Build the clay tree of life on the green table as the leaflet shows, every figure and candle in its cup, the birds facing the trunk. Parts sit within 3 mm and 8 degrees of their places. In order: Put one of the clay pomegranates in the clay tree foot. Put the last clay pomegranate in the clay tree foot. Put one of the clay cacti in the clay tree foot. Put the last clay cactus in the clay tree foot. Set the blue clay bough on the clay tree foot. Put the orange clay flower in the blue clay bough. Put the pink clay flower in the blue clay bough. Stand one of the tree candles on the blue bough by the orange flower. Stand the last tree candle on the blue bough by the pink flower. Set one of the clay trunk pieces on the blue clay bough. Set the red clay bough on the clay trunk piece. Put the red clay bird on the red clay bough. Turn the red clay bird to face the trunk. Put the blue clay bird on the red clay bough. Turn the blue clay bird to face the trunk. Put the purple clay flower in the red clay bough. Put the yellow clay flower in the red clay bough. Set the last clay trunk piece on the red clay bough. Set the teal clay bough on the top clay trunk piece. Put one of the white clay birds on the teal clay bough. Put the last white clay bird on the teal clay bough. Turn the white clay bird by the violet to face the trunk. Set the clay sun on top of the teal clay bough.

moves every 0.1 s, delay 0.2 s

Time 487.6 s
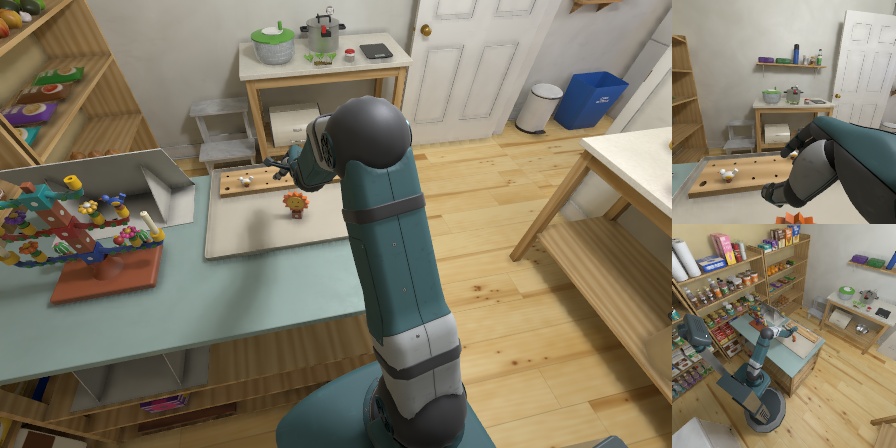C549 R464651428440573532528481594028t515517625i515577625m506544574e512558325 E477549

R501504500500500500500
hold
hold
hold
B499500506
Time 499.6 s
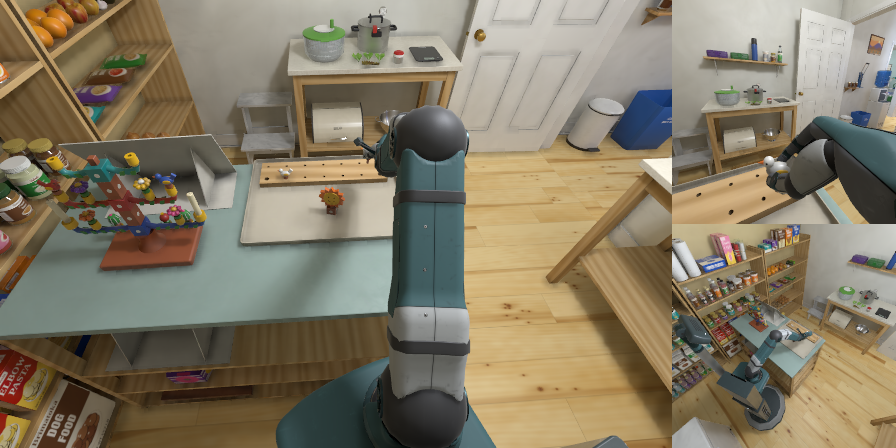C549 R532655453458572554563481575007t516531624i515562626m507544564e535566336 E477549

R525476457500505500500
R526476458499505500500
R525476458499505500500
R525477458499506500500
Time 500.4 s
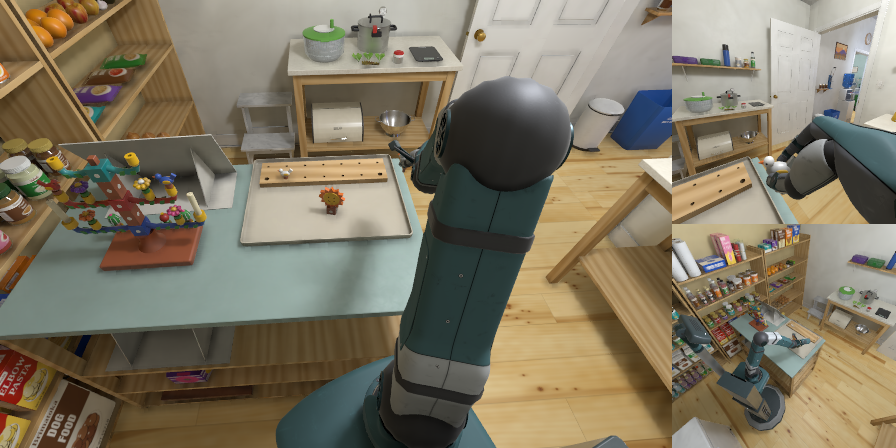C549 R553635417467572560575481564007t516531624i515562626m507544564e538544303 E477549

R526476458500508499500
R526476458499509500500
R525478460499509500500
R524479463499508500500
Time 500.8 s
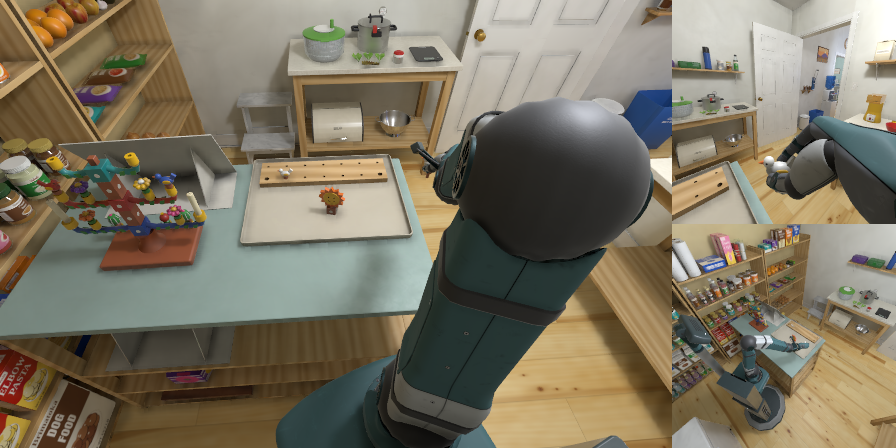C549 R562626402473572563580481557007t516531624i515562626m507544564e535539283 E477549

R520483469499507500500
R516486475499506500500
R512490483500504500500
R509494489500503500500
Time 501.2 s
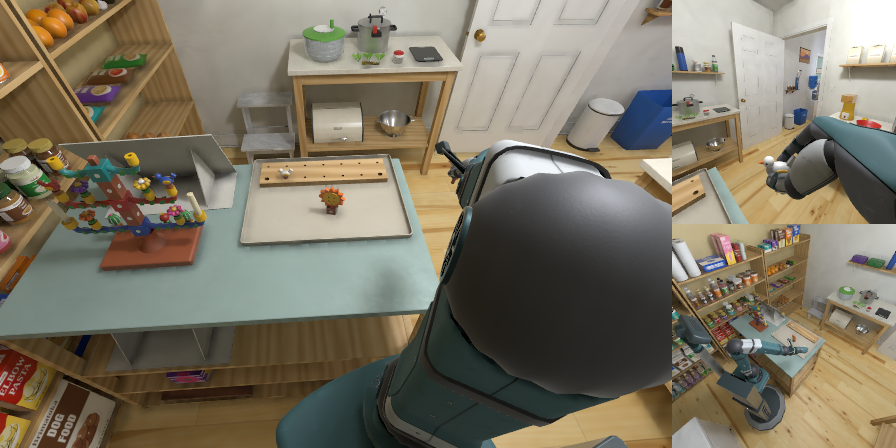C549 R572617386480573566586481547007t516531624i515562626m507544564e529538267 E477549

R505497495
hold
hold
hold
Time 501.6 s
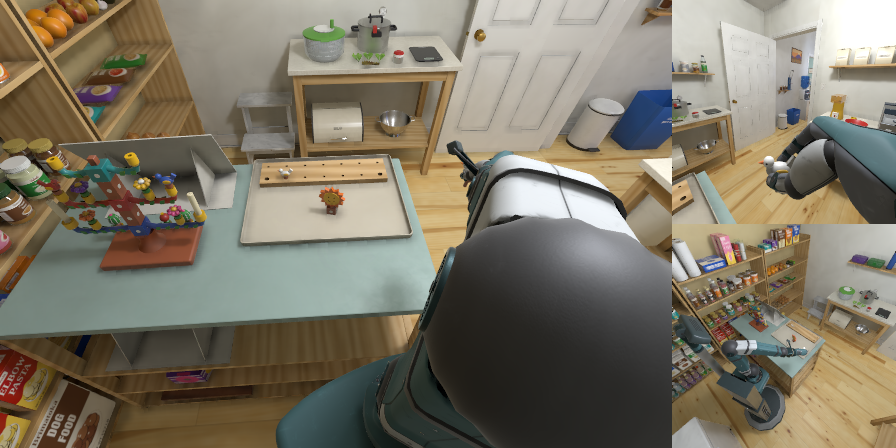C549 R576613379484573567589481542007t516531624i515562626m507544564e526539261 E477549

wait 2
B500500503
B499500508
B499500514
B499500520
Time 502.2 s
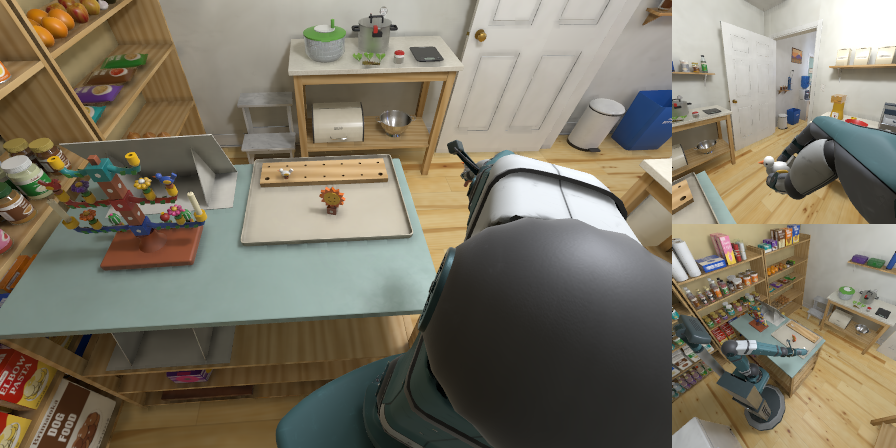C549 R577613379484573567589481542007t516531624i515562626m507544564e526539261 E477549

B498500526
B497500532
R500500499 B497500537
B497500542
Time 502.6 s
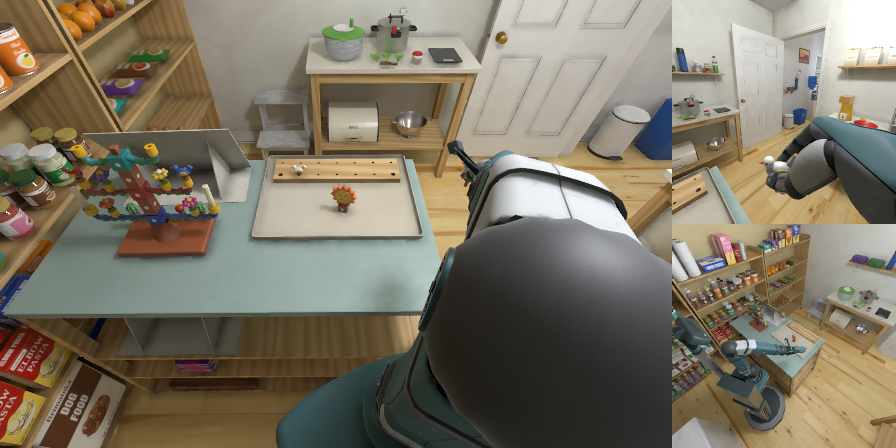C549 R577613379484573567589481542007t516531624i515562626m507544564e526539261 E477549

B497500547
B497500552
B496500557
R499500500 B495500561
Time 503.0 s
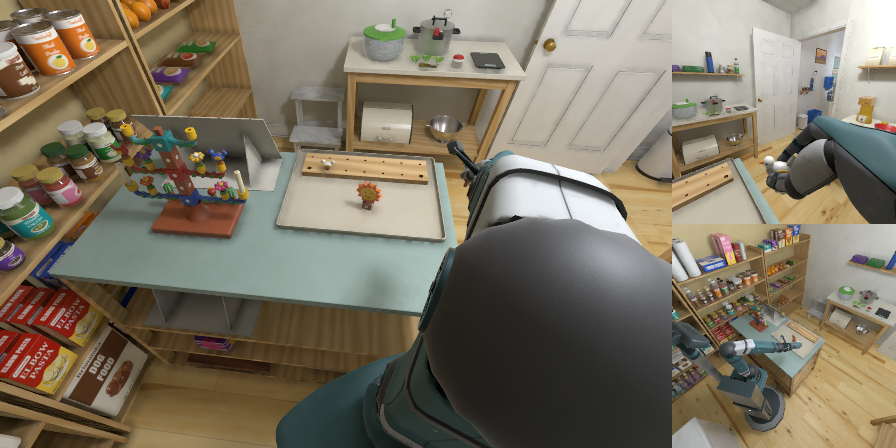C549 R576613379484573567589481542007t516531624i515562626m507544564e526539262 E477549

B495500565
B495500569
B495500573
B495500576
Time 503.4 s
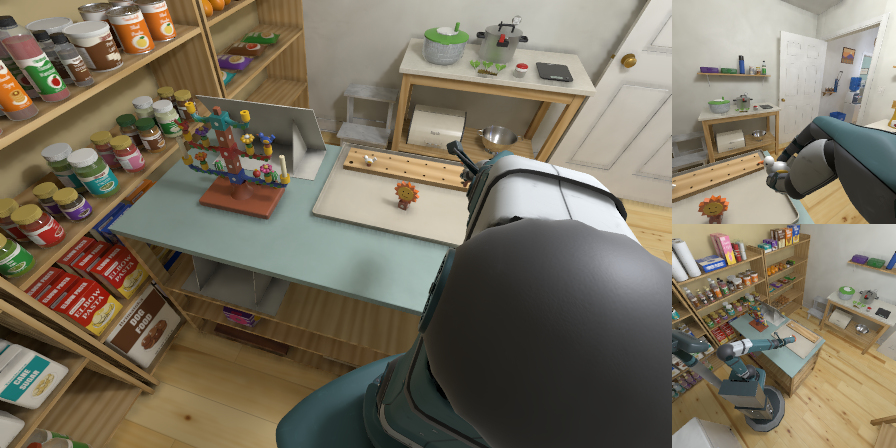C549 R576613379484573567589481542007t516531624i515562626m507544564e526539262 E477549

B494499579
B494499581
B494499583
B494499585
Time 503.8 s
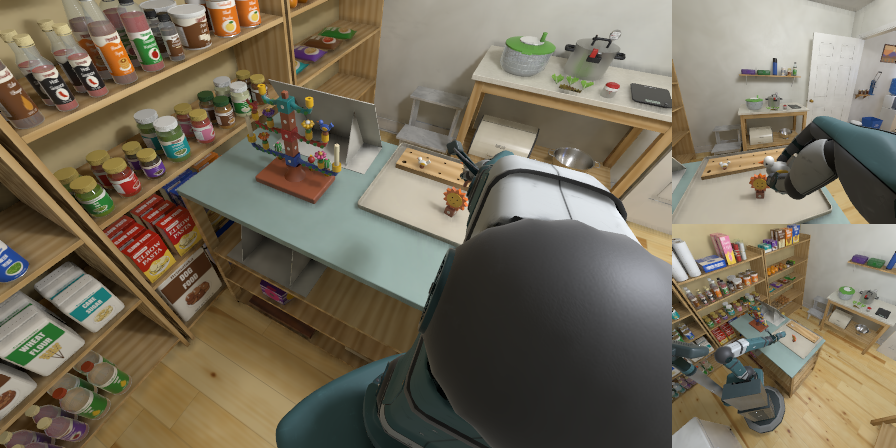C549 R576613379484573567589481542007t516531624i515562626m507544564e526539262 E477549

R499500501 B493499586
B493499587
B494499588
B494499588
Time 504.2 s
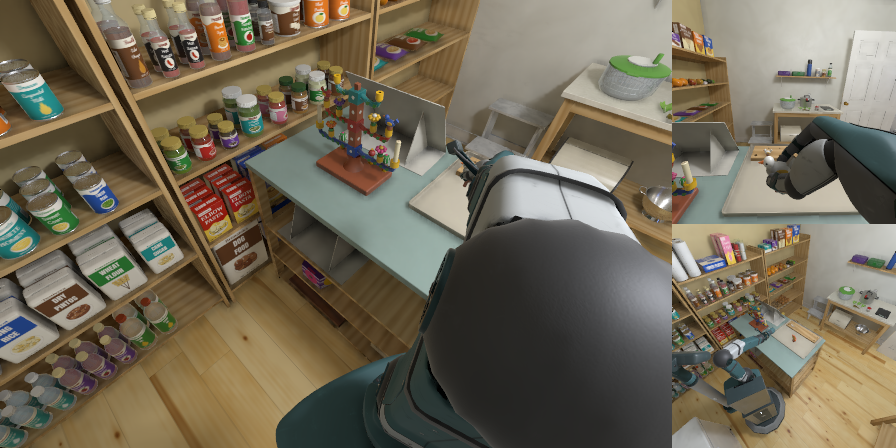C549 R576613379484573567589481542007t516531624i515562626m507544564e526539262 E477549

B494499588
B494499587
B494499587
B494499585
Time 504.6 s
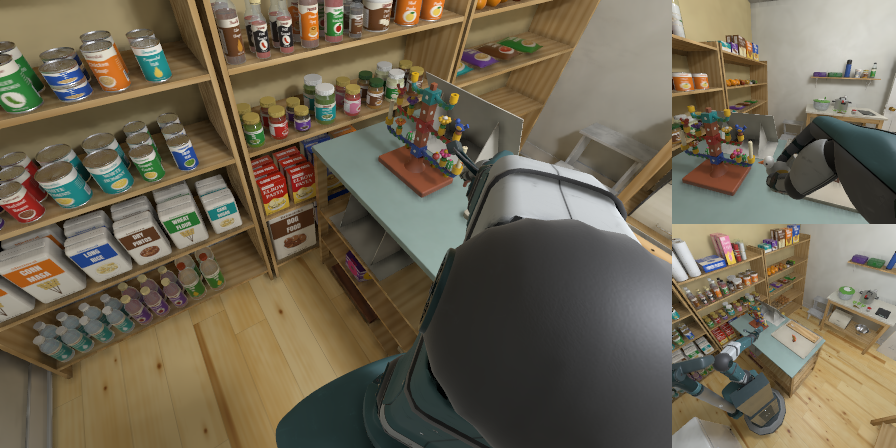C549 R576613379484573567589481542007t516531624i515562626m507544564e526539262 E477549

B494499583
B494499580
B494499578
B495499575
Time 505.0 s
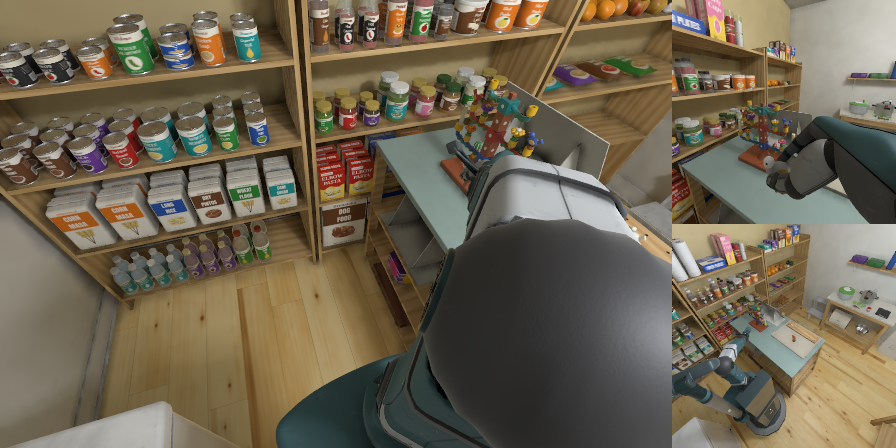C549 R576613379484573567589481542007t516531624i515562626m507544564e526539262 E477549

B495499573
B495499569
R501500500 B495499565
B496499560
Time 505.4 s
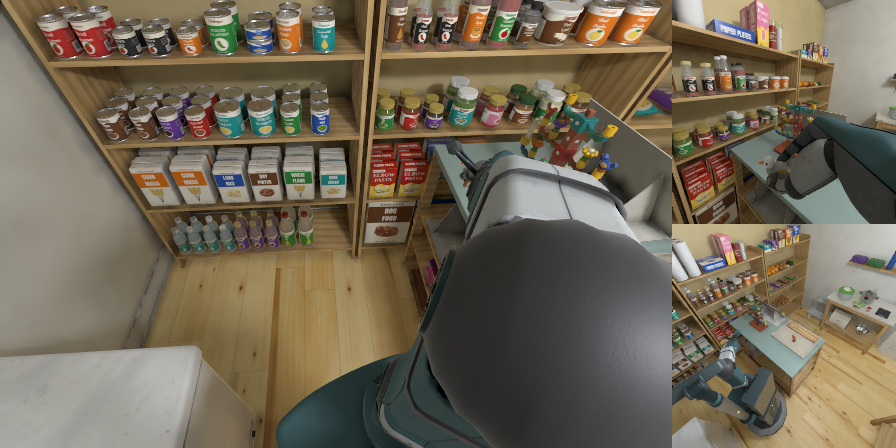C549 R576613379484573567589481542007t516531624i515562626m507544564e526539262 E477549

B497499556
B497499552
B497499547
B497499542
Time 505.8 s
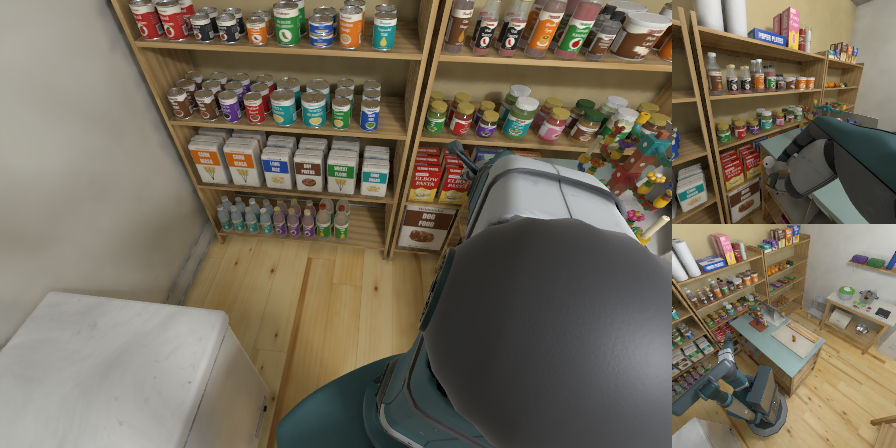C549 R576613379484573567589481542007t516531624i515562626m507544564e526539262 E477549

B497499536
B498499531
Rt499507498m500501499 B499499525
R500500500 B499499520
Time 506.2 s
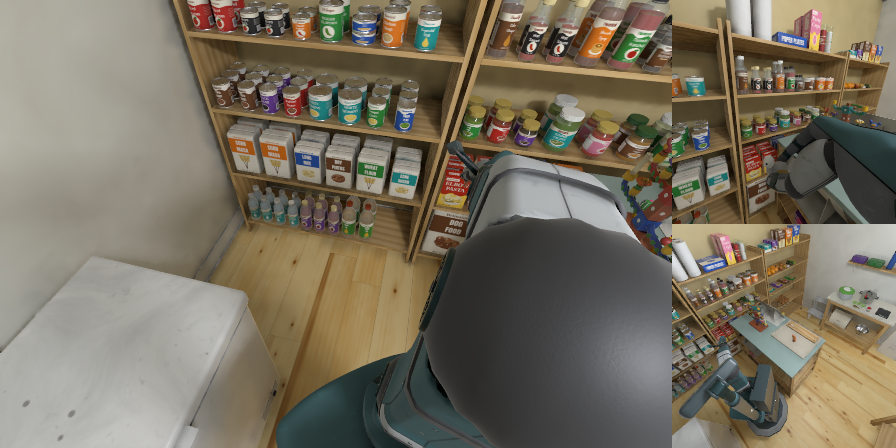C549 R576613379484573567589481542007t516531624i515562626m507544564e526539262 E477549

B499499515
R501499499 B500499508
hold
B504499495
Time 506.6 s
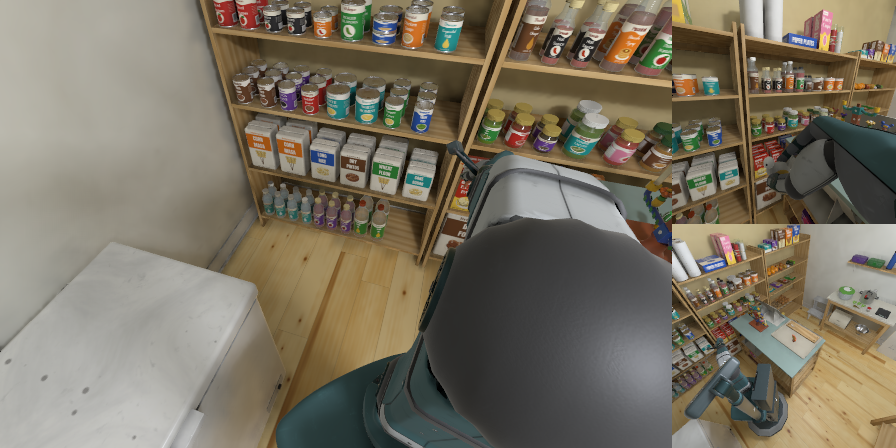C549 R576613379484573567589481542008t515530624i515562626m507545563e526539262 E477549

B509499488
B515499482
B520499477
R501501501 B525499471
